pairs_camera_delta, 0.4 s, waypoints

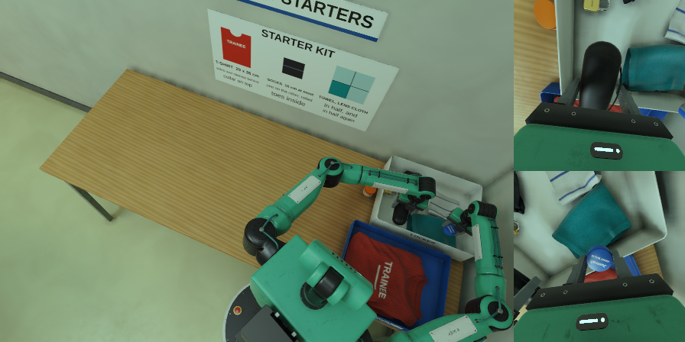R 829 247 1391, -3 47 88, 73 61 -30, 48. L 647 166 1442, -2 48 87, 92 36 -17, 70. Base. Camera 2303, 3 -48 -88

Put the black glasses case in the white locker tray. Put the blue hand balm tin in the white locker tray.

R: position x=-1 y=+0 z=-1 rotation rx=+0.1 ry=+0.1 rz=+0.0 grip=-3 | L: position x=-1 y=+0 z=-1 rotation rx=+0.1 ry=+0.0 rz=+0.0 grip=-3 | base forward=+29 left=+0 turn_left=+0.0
